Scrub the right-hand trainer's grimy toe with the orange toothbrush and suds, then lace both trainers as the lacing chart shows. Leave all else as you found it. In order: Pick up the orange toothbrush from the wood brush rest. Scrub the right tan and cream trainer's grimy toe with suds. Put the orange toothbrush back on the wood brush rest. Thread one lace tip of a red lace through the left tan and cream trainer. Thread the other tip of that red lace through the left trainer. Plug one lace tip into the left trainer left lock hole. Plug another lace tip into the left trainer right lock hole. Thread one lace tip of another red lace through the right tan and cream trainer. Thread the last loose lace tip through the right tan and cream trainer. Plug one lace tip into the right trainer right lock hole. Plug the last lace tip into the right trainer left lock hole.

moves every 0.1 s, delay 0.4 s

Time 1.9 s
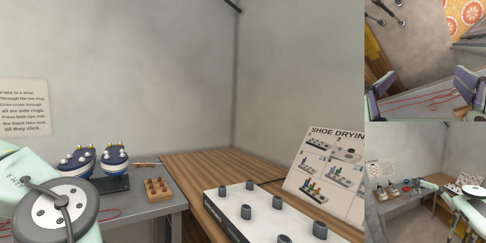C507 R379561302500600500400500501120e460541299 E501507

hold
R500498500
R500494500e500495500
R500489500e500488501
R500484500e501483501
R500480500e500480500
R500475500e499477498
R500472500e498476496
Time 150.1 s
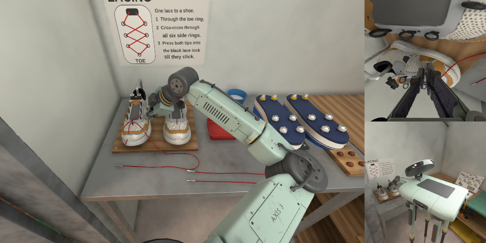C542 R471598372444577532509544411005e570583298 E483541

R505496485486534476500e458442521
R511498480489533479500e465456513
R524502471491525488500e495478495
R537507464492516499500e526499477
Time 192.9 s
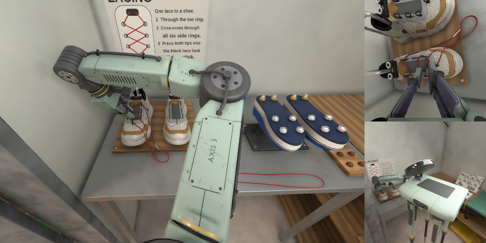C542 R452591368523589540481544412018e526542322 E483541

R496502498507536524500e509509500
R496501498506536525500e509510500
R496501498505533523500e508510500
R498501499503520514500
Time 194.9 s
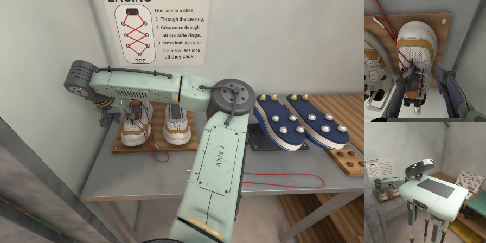C542 R447597369508588547400509501048e531551324 E483541

R499486493498486486500e487482499
R498495499495473481500e489490501
R498500503494466480500e490495502
R496500503493464480500
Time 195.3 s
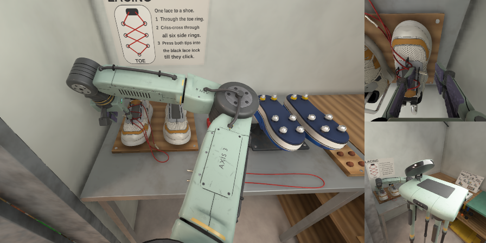C542 R445595368501588547400503498042e533552323 E483541

R496500502493464480500e490494501
R497501502493463480500
R497500502492462481500
R497500502492465483500
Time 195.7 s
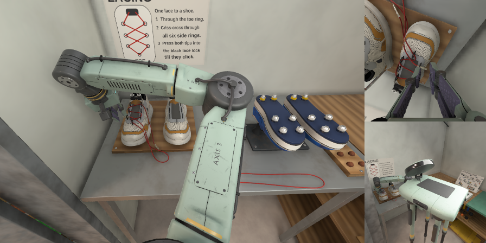C542 R444592367508589544410526464020e528547323 E483541

R498500501495479490500
hold
R500500500500499499500
hold
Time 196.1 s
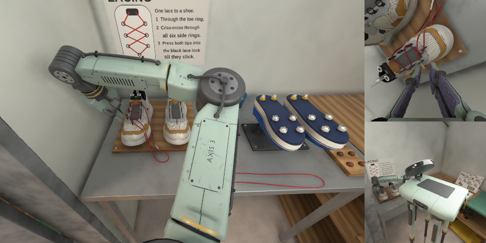C542 R443592368512591539453540421020e524545324 E483541

hold
R501503504497504502497e499500500
R502506507494509503500
R502507509492511504500
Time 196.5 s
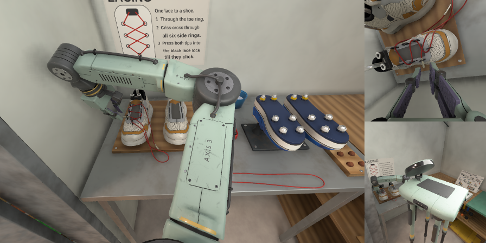C542 R443592368513592537472539412020e522546325 E483541

R501507508492510503500
R501509506495506502500
R501511504499502501483
R501507502
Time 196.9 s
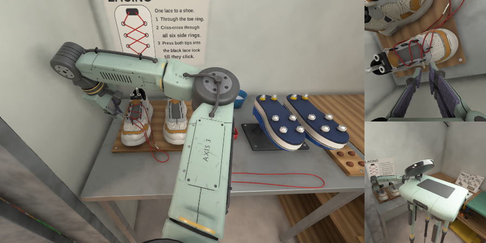C542 R443593370513594533466535413017e521546325 E483541

hold
hold
hold
hold
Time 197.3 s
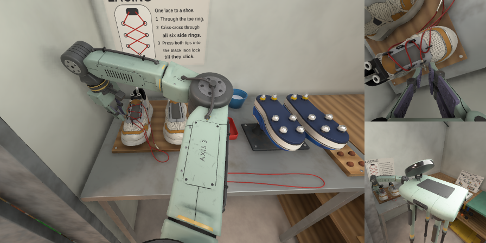C542 R443596372513596524457527414016e520550326 E483541

hold
hold
R498500501
R496499504
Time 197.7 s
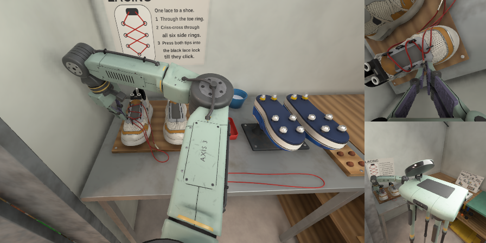C542 R444597373513596525457528414006e520550326 E483541

R495498505
R495498504499497500500
R496498496497482500500e506501499
R496498488495466501500e516505498
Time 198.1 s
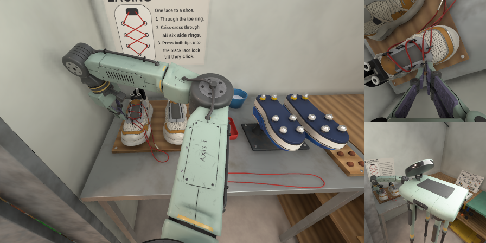C542 R444597373513596525457528414005e520550327 E483541

R496498484495459502500e521509497
R496498483496457503500e521512497
R496498482497456502500e520514497
R497499479498456502500e517515498
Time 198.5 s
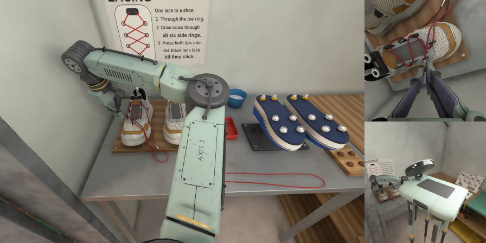C542 R442596373510597524466526409004e519550327 E483541

R501503472498456498500e514513498
R505507465498456494500e510508498
R508509459497457491500
R511511456496457490500
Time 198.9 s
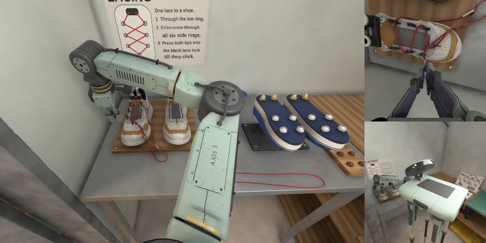C542 R440595366493598519526520406004e527555326 E483541

R511513452495459490500e506501498
R511514449495463491500e507490495
R510513452496473494500e508492495
R509514455496482497500e508502497
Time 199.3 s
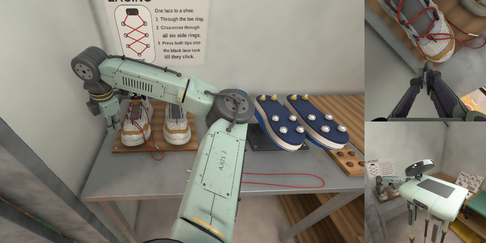C542 R442598352490599511579514441005e533559325 E483541

R508514458497491499500e507507498
R507515458499495499500e506507499
R506515458499497500500e504503498
R506515458499497500500
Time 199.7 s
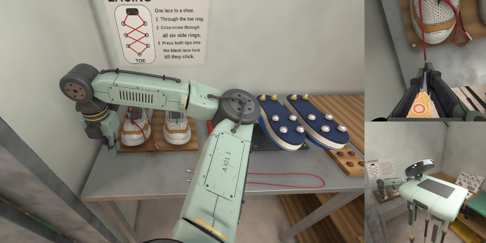C542 R446603334498600503599502486005e536558323 E483541

R507514459499498500500
R506515463499497500500
R503513491499495500500
R500511521499494500500e505510499
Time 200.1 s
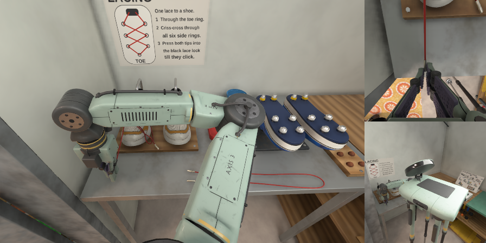C542 R449610313500600501600500500005e538560322 E483541

R499512530499494500500e505508498
R499513523501496500500e504507499
R500508512501498500500e501507500
Re500502500
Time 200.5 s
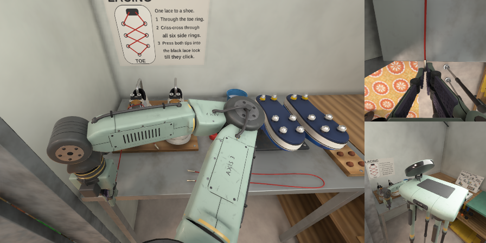C542 R451616301500600501600500505005e539563323 E483541

R500501501
hold
hold
R500499500500500500510
